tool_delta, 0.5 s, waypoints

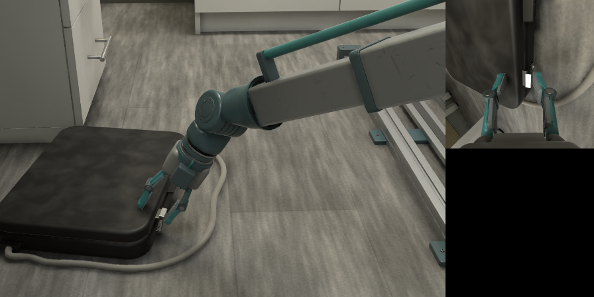R -119 627 943, -52 85 8, 84 53 -12, 43. Camera 689, 0 47 88, 100 0 0

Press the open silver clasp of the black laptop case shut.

R500501506498500500488
